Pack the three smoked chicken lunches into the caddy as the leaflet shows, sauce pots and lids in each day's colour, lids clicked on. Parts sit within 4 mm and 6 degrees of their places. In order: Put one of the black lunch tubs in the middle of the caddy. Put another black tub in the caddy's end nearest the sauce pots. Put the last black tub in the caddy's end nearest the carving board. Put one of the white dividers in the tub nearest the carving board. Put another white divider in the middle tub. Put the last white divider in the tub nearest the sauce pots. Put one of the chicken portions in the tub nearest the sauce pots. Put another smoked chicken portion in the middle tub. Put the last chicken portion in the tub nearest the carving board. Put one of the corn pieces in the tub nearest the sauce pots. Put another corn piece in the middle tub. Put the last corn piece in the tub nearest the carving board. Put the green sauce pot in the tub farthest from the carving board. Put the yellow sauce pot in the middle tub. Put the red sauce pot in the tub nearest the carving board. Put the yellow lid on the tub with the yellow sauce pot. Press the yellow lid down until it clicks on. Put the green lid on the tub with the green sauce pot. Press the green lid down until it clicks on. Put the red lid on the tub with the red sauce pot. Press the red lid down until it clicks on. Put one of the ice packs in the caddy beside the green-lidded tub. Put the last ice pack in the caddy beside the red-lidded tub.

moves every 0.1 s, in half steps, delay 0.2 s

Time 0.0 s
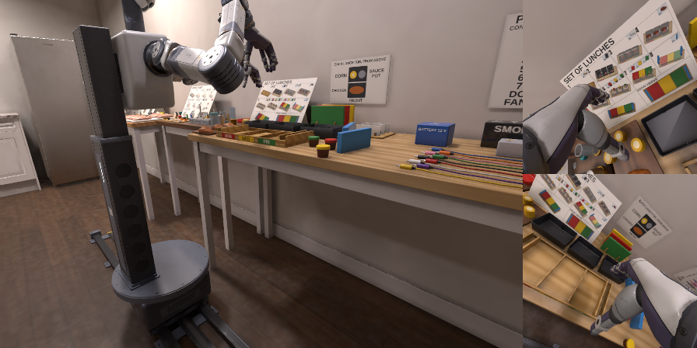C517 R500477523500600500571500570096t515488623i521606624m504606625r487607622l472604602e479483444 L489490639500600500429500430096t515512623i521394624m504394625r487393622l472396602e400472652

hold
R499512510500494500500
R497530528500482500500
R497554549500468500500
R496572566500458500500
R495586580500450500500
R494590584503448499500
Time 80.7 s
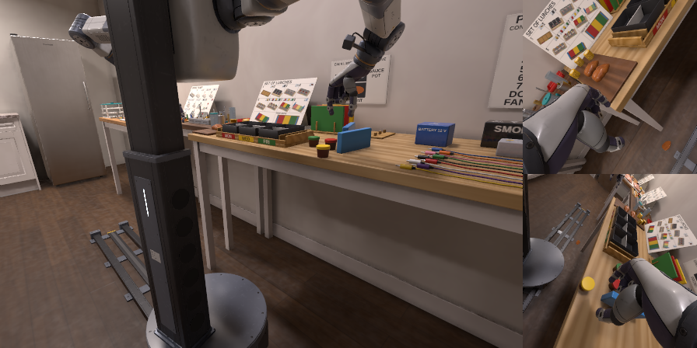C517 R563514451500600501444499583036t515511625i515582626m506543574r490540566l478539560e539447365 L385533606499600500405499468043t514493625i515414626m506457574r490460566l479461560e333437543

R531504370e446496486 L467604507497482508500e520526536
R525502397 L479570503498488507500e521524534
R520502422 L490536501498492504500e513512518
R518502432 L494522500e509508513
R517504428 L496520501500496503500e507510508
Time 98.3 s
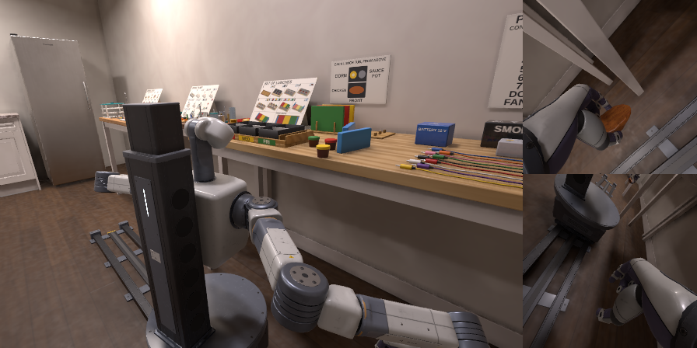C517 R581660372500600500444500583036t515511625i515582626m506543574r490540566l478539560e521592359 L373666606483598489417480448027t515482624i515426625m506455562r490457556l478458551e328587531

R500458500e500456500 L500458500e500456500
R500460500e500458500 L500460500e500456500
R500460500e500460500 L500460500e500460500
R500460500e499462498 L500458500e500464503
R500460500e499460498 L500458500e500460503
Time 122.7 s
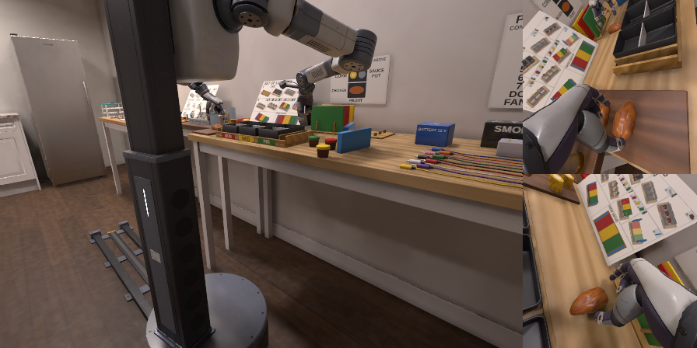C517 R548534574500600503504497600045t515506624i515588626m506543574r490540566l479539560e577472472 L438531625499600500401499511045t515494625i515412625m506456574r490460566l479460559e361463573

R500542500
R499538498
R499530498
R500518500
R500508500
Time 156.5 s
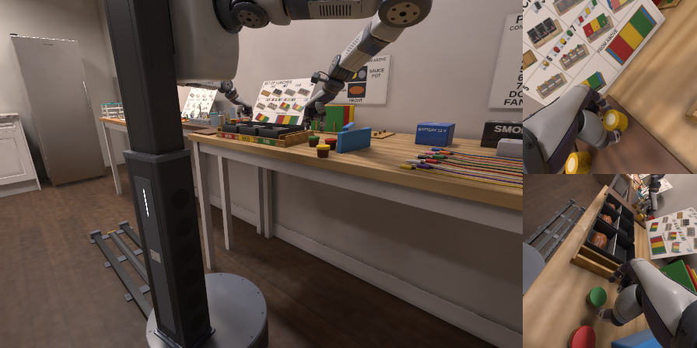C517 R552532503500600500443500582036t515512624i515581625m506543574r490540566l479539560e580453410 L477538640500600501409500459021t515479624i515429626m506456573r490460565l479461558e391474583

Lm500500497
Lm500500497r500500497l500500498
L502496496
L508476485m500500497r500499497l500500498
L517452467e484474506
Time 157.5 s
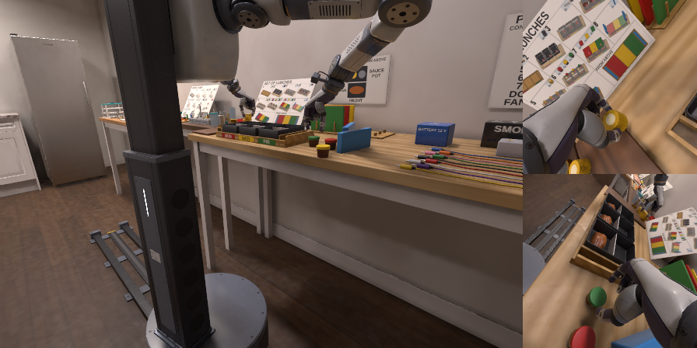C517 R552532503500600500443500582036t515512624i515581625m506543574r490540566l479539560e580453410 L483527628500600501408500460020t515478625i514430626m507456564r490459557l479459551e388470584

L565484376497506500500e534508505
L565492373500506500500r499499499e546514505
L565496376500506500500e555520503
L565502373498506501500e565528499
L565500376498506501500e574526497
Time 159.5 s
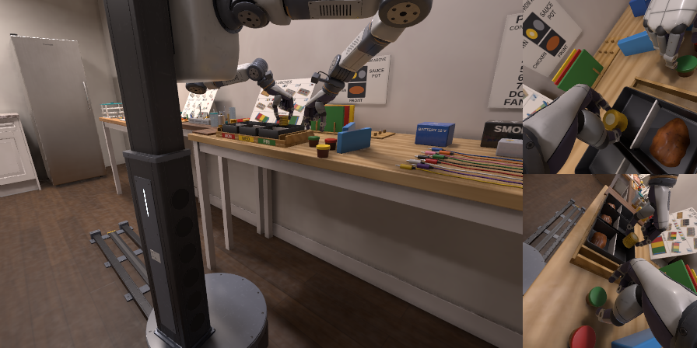C517 R552532503500600500443500582036t515512624i515581625m506543574r490540566l479539560e580453410 L526526545501600501404501472021t515478624i514430626m507455563r490457556l478458550e428485577

L499534498
L500528497
L500524500t500489498i502512497
L500514500t500496499i501504499
Lt500501500i500499500
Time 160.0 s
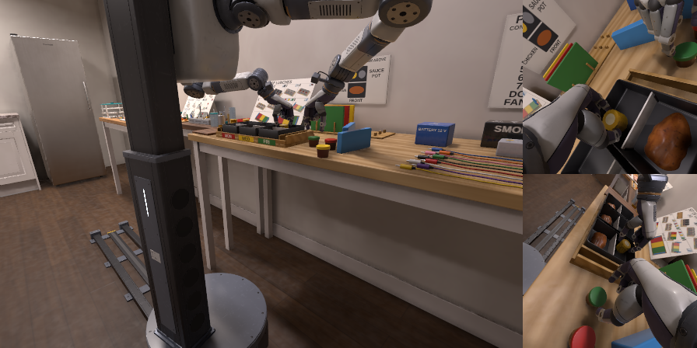C517 R552532503500600500443500582036t515512624i515581625m506543574r490540566l479539560e580453410 L526536546501600502404501473021t515478624i514430626m507455563r490457556l478458550e427489575

Lt500502500i500498500
hold
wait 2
L500472500e506482510
L498440504500498500500
L489412528500496500500
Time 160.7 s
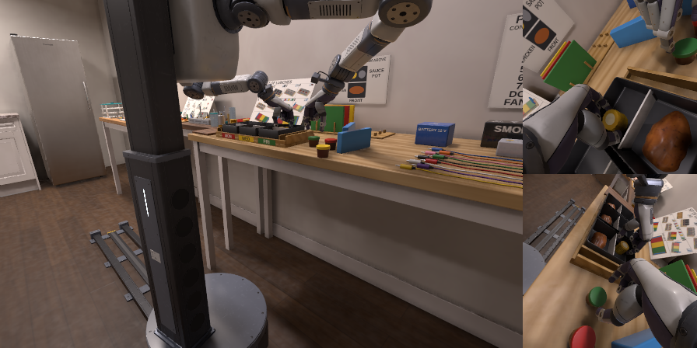C517 R552532503500600500443500582036t515512624i515581625m506543574r490540566l479539560e580453410 L526537545501600502404501473025t515481624i515427626m507455563r490457556l478458550e427490575

L476410555500494500500t500505500i500493500m500501504r500502502l500500502
L461438589500490500500t500506500i500491500m500500506r500502506l500501503
L450476611498486501500i500493500m500500506r500500505l501502506
L445500623498484501500m500500506r500500503l500501503e419474519
L446508625498484501500m500501505r500500502l501502503e422476514
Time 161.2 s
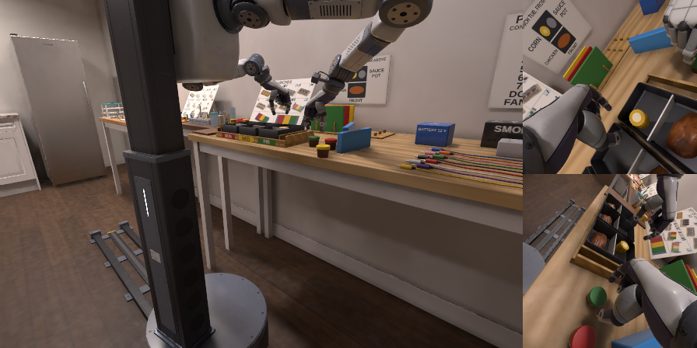C517 R552532503500600500443500582036t515512624i515581625m506543574r490540566l479539560e580453410 L522519556501600502405502469030t515484624i515422626m507456566r490459558l478459552e422480581

L446510625500484500500m500501504r500500502l501501503e428478509
L446510625500484500500r500500502l501501503e436480505
L445510623500484500500r500500502e443482501
L445510626500484500500r500500502l500500502e452486499
L445512626500484500500e460484500
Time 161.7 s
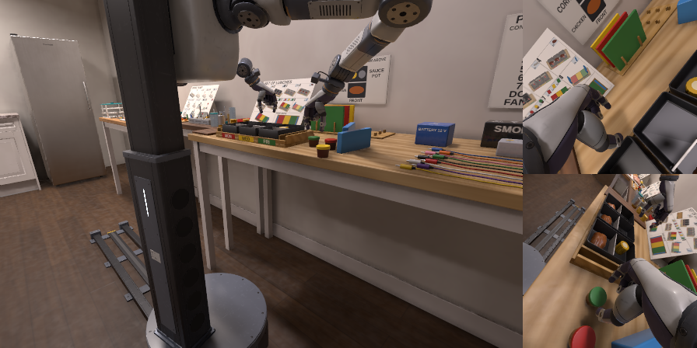C517 R552532503500600500443500582036t515512624i515581625m506543574r490540566l479539560e580453410 L508521588500600501410501456034t514487624i515419626m506457574r490459563l479461558e403474585

L446510625500484500500r500501501
L447508622500484500500r500501501
L445510623500484500500
L445512626500484500500
L446510625500484500500
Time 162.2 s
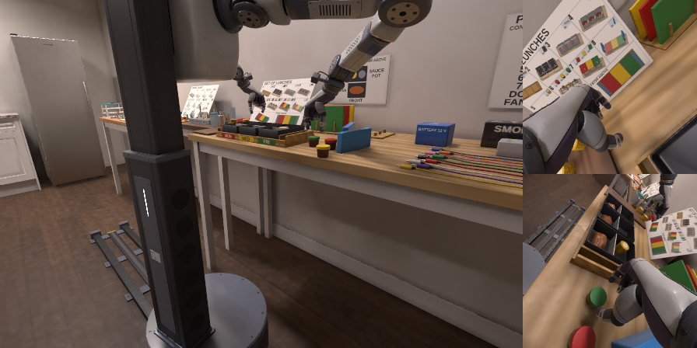C517 R552532503500600500443500582036t515512624i515581625m506543574r490540566l479539560e580453410 L494523620500600500417500444034t514487624i515419626m506457574r490460566l479461560e393471585

L447512622500482500500
L450514611500482500500
L464518584502488499500
L476522555
L491518526
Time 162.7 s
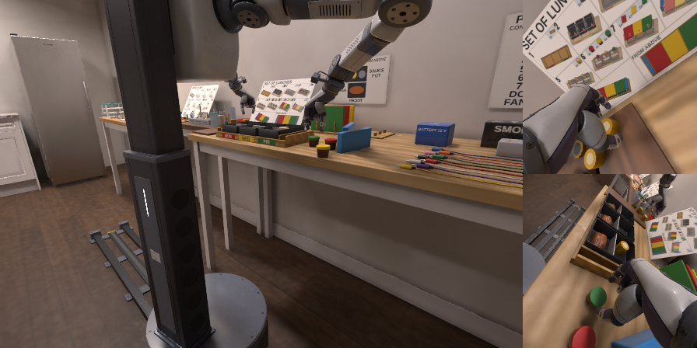C517 R552532503500600500443500582036t515512624i515581625m506543574r490540566l479539560e580453410 L480527651500600499427499432034t514487624i515419626m506457574r490460566l479461560e397470585

L497506508501498502500
L502500499e500492503
hold
hold
L500520500
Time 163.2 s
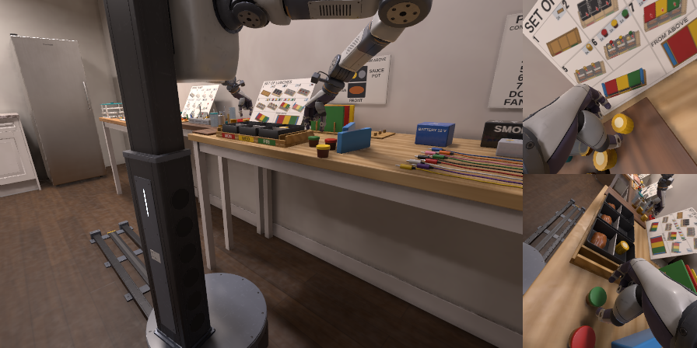C517 R552532503500600500443500582036t515512624i515581625m506543574r490540566l479539560e580453410 L477530658500600500429500430034t514487624i515419626m506457574r490460566l479461560e400471586

L500538500
L502546499
L501536502
L500522500
hold
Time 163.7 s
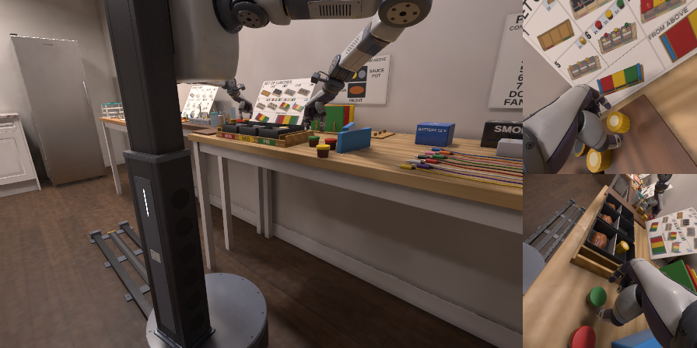C517 R552532503500600500443500582036t515512624i515581625m506543574r490540566l479539560e580453410 L477535658500600500429500430034t514487624i515419626m506457574r490460566l479461560e401473585

hold
Lt500495500i500505500
hold
Li500505500
Lt500496500i500506500
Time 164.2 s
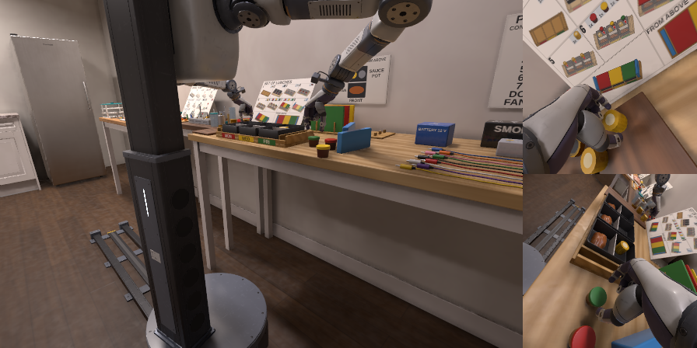C517 R552532503500600500443500582036t515512624i515581625m506543574r490540566l479539560e580453410 L477538658500600500429500430031t515485624i515421626m506457574r490460566l479461560e402474585

Li500506500
Lt500497500i500506500
Lt500496500i500502500
Lt501496500i501506499
Lt501491499i502511498m500500498r500500497l501499498
Lt501486497i502516496m500500497
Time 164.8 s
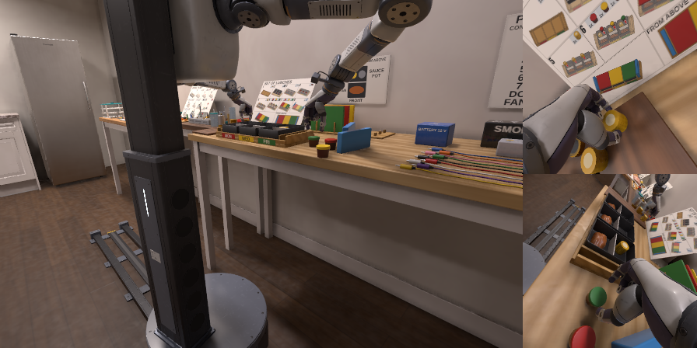C517 R552532503500600500443500582036t515512624i515581625m506543574r490540566l479539560e580453410 L477538658500600500429500430023t515480624i515428626m507457574r490460566l479461560e402474585

Li502514496m500500497r500500497l501500497
Lt501484497i501515496m500500497r500500497l501500497
Lt501489498i501510498m500500497
Lt501493499i500506499m500500497r500500497l500500498
Lm500500497r500499497l500500498
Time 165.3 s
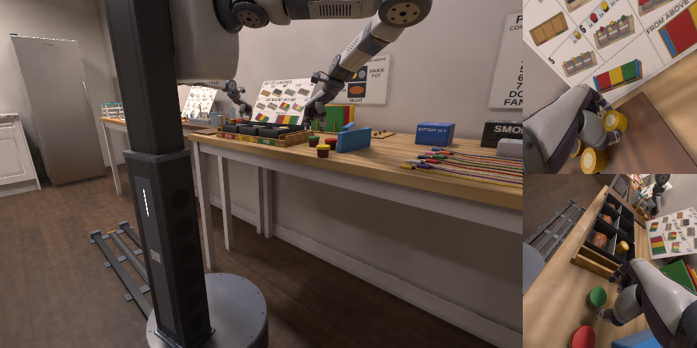C517 R552532503500600500443500582036t515512624i515581625m506543574r490540566l479539560e580453410 L477538658500600500429500430021t515479624i515431625m507457570r490460562l479461556e402474585

L500496497i501507499m500500497
L504480480500502500500m500499498l500499498
L512462458500506500500
L524456421500512500500
L534462389500518500500t500491499i501509498m500499499r500499499l500499499
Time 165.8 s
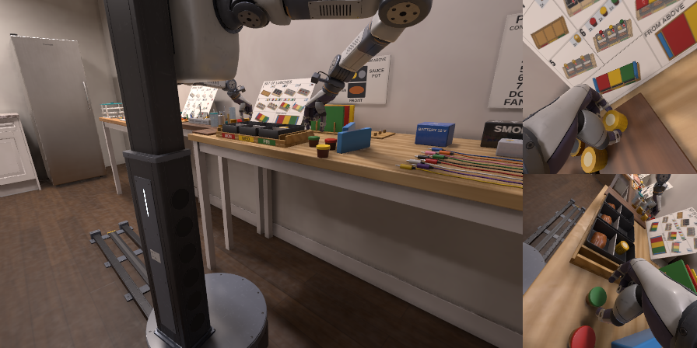C517 R552532503500600500443500582036t515512624i515581625m506543574r490540566l479539560e580453410 L478536656500600500428500431022t515480624i515429626m507456565r490459558l479460553e401474585

L538470370500522500500t500490499i501511498e454490495
L539472367500522500500t500488498i501512497m500499498r500499498l500499499e465490496
L539476367497522500500t501487497i502513497
L539474364497524500500t501485497i502514497r500499499
L540476365498524501500i502515497
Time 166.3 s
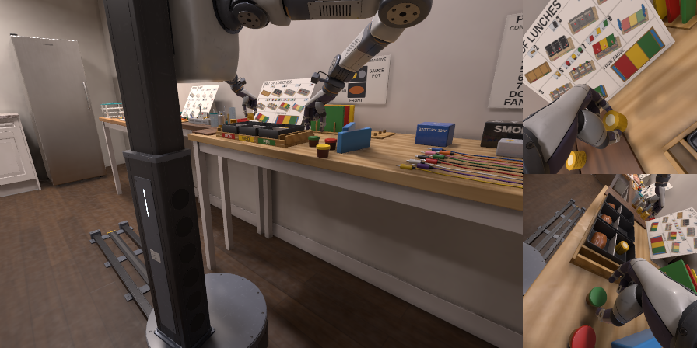C517 R552532503500600500443500582036t515512624i515581625m506543574r490540566l479539560e580453410 L486527626500600501418501443022t515480625i515430625m507455564r490458557l478459552e389471584

L539478367498524501500t501485497l500500499
L540482365497522500500i502515496
L540484365497520500500m500500499e530508504
L540490371498520501500
L536498379500520500500
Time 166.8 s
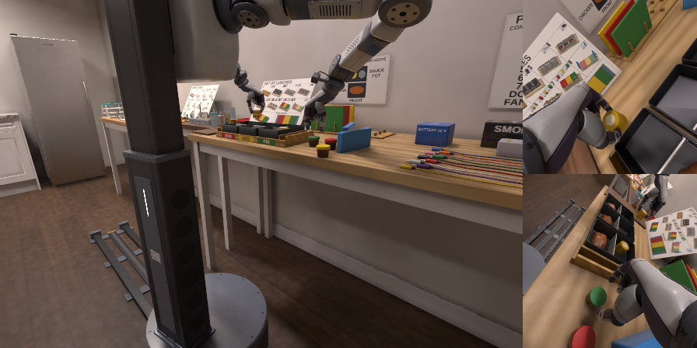C517 R552532503500600500443500582036t515512624i515581625m506543574r490540566l479539560e580453410 L496521592500600500408500461022t515479624i515431626m507455563r490457556l478459551e390472583

L529512404500516500500
L519518439500510500500t501486497i501513497
L509514471t501488498i501511498
L502506490t501492499i501507499
Lt501493499m500500501l501500501
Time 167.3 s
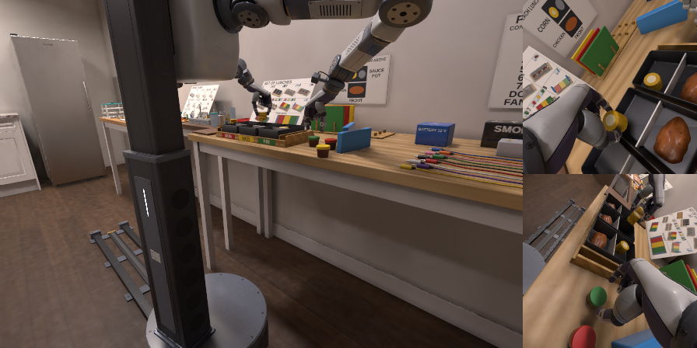C517 R552532503500600500443500582036t515512624i515581625m506543574r490540566l479539560e580453410 L504523568500600501404500473022t515479624i515431626m507455562r490457556l478459551e399477583

Lm500501502r500500501
L500502500
L503514500l500500501
L503530500500498500500
L503538500
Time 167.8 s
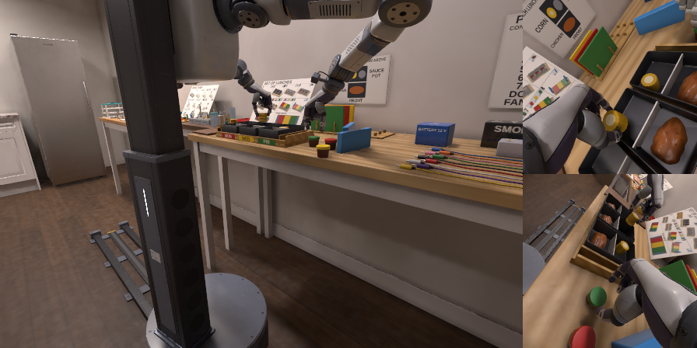C517 R552532503500600500443500582036t515512624i515581625m506543574r490540566l479539560e580453410 L504523567500600500404500473022t515480624i515430626m507456564r490457557l478459552e400478583

L500540500
L500538500
L499538498
L499532498
L500526500t500494499i500506499m500500501e500506497
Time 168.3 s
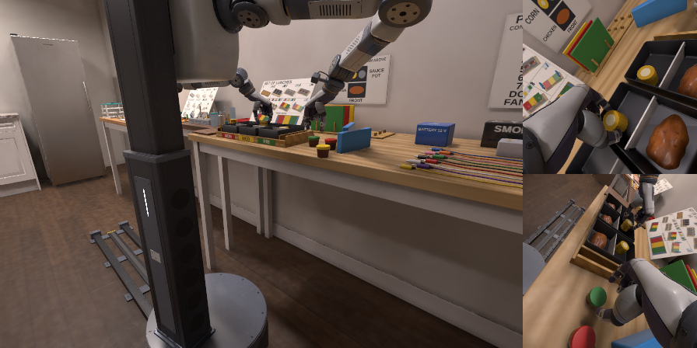C517 R552532503500600500443500582036t515512624i515581625m506543574r490540566l479539560e580453410 L504533567500600500404500473022t515480624i515430626m507456564r490457557l478459552e400482581

L500516500t500498500i500502500m500500501
Lt500501500i500499500m500500499
Lt500502500i500498500m500500499
hold
hold
Lt500499500
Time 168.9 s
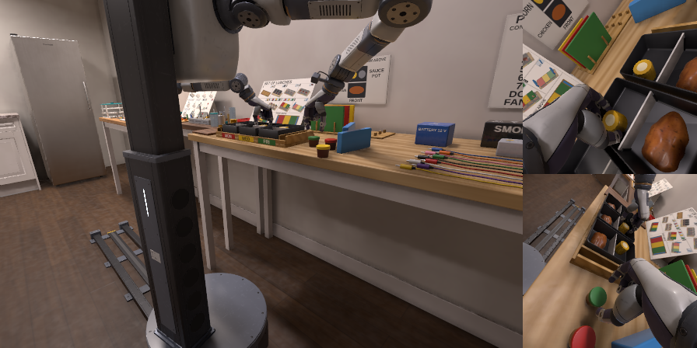C517 R552532503500600500443500582036t515512624i515581625m506543574r490540566l479539560e580453410 L504537567500600500404500473025t515482625i515428626m507456564r490457557l478459552e399484580

Lt500498500
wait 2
L501470502
L500440506
L488414526
L475412551500498500500t500504500i500494500m500501504r500500502l500500502
L458438583498496501500t500507500i500491500m500500506
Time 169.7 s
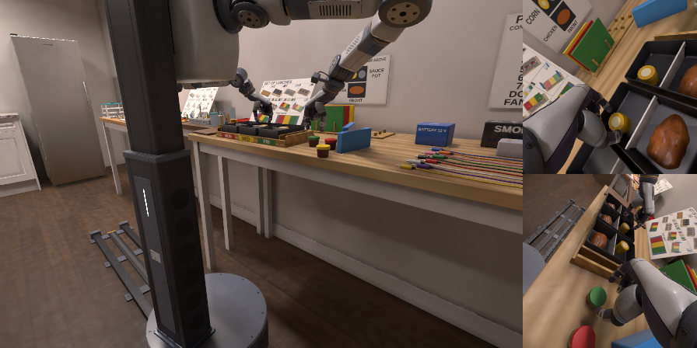C517 R552532503500600500443500582036t515512624i515581625m506543574r490540566l479539560e580453410 L504530568500600500404500473024t515480625i515427626m507456564r490457557l478459552e399481581

L446474607498496501500m500501507r500503504l501502504
L441500619500494500500m500500506r500501503l500501503e436466497
L440510620500494500500i500500499e445470494
L440512620500494500500r500500502l500500502e455476494
L440512620500494500500m500500501
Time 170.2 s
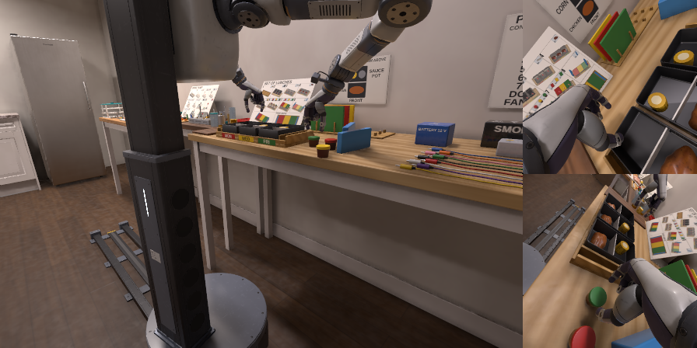C517 R552532503500600500443500582036t515512624i515581625m506543574r490540566l479539560e580453410 L492519592500600500405500469034t515487625i515419626m507457572r490459562l478460556e387470583

L441510619500494500500r500500502
L441512619500494500500r500500502l501500501
L441512619500494500500
L440514617500494500500r500500502l500500501
L441512619r500501501
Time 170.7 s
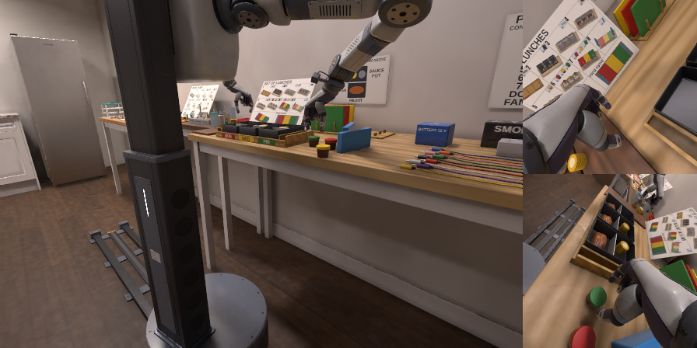C517 R552532503500600500443500582036t515512624i515581625m506543574r490540566l479539560e580453410 L476523623500600499407500464034t515487625i515420625m507457574r490459564l479460558e379466582

L441512619500494500500l500501501
L444512616503494500500
L446516607503494500500e549502514
L458522580
L473522555
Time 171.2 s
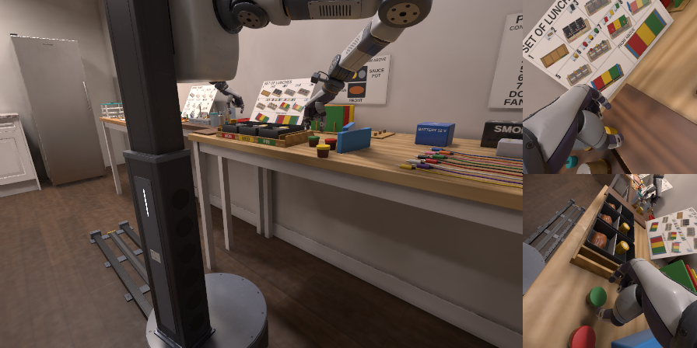C517 R552532503500600500443500582036t515512624i515581625m506543574r490540566l479539560e580453410 L461526653500600499408500460034t515487625i515420625m507457574r490460566l478461559e385468583

L490516525
L497506508501498502500
hold
hold
L500520500
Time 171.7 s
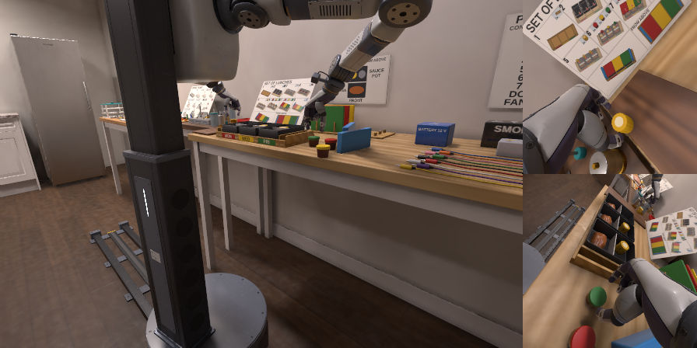C517 R552532503500600500443500582036t515512624i515581625m506543574r490540566l479539560e580453410 L457529663500600499409500458034t515487625i515420625m507457574r490460566l479461560e394469585

L501538502
L503544500
L500536500
L499524498
hold
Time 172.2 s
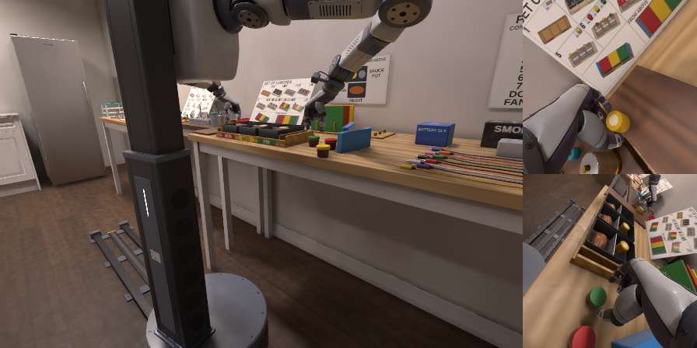C517 R552532503500600500443500582036t515512624i515581625m506543574r490540566l479539560e580453410 L457536663500600499409500458034t515487625i515420625m507457574r490460566l479461559e396472585

L500500500
Lt500495500i500505500
hold
Li500505500
Lt500496500i500504500
Lt500496500i500504500
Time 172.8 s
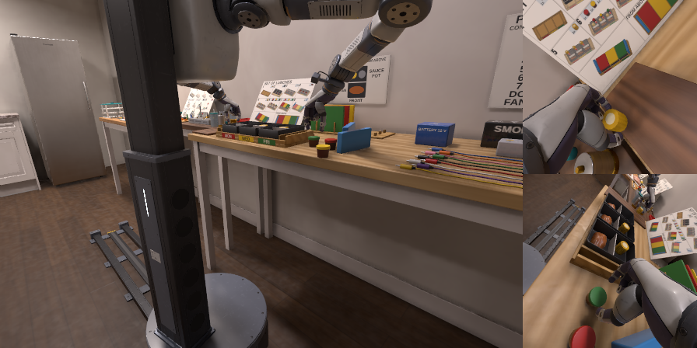C517 R552532503500600500443500582036t515512624i515581625m506543574r490540566l479539560e580453410 L457538662500600500409500458029t515484625i515423625m507457574r490460566l479461560e397473585

Lt500496500i500504500
Lt500495500i500504500
Lt500498499i500501500
Lt500493499i501506499m500500499r500500499l500500499
Lt501488497i502512497m500500497r500500497l501500497
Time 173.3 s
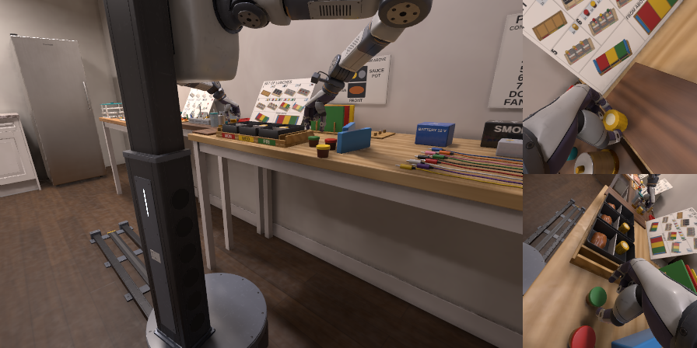C517 R552532503500600500443500582036t515512624i515581625m506543574r490540566l479539560e580453410 L457538662500600500409500458022t515480625i515428625m507457574r490460566l479461560e397473585

Lt501486497i502514497
Lt501486497i501514497m500500497r500500497l501499497
Lm500500497r500500497l501499497
Lm500500497
Lm500500497r500500497l500500498
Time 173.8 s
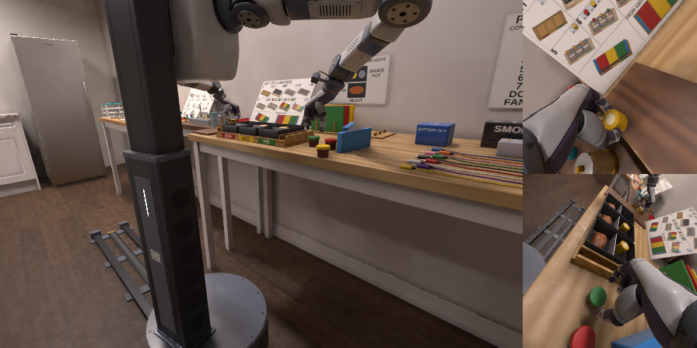C517 R552532503500600500443500582036t515512624i515581625m506543574r490540566l479539560e580453410 L457538663500600500409500458020t515478624i515429625m507457570r491460562l479461556e397473585

L500496497
L507480484500502500500m500500497r499499497l500500498
L514462461
L526458425500504500500
L534464392500508500500m500499498r500499499l500499499e418476484
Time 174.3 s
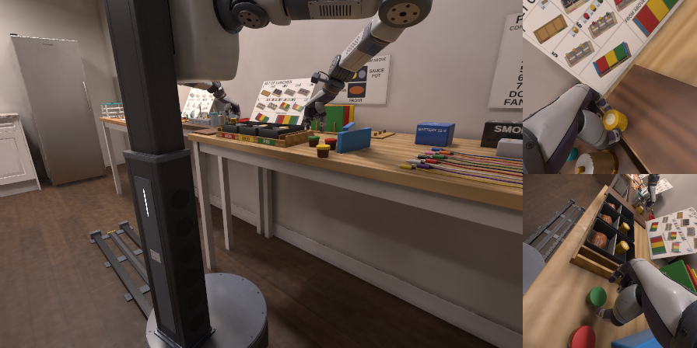C517 R552532503500600500443500582036t515512624i515581625m506543574r490540566l479539560e580453410 L458536660500600500409500459020t515478624i515429625m507457566r490460558l479460553e395472584

L539474374500510500500
L544474373499508498500
L545478372499508498500m500499499r500499499l500499499
L545476372499508498500
L544478370497508500500
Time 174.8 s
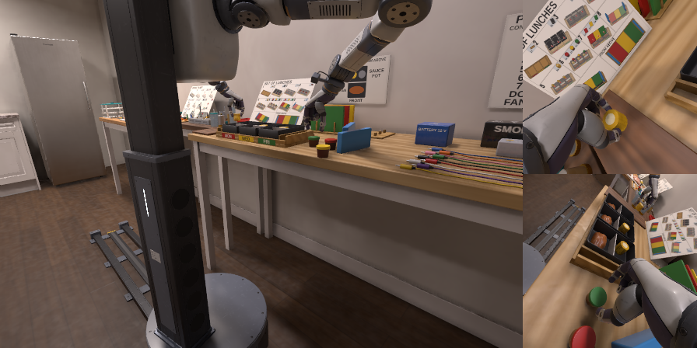C517 R552532503500600500443500582036t515512624i515581625m506543574r490540566l479539560e580453410 L467528632500600500407500464020t515478624i515429625m507456563r490459557l478459552e378467581

L542476371497508500500
L542480374500508500500e501498502
L539484385500508500500
L531496413
L520508441497504500500
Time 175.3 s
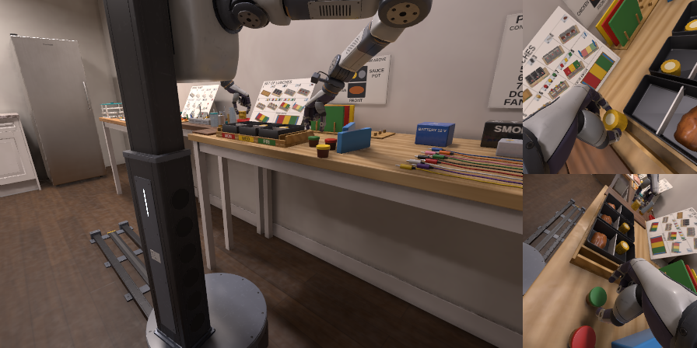C517 R552532503500600500443500582036t515512624i515581625m506543574r490540566l479539560e580453410 L478522600500600501404500471021t515478624i515429625m507455563r490458556l478458551e373466579

L511510472
hold
L500500500
hold
L500502500
L500514500
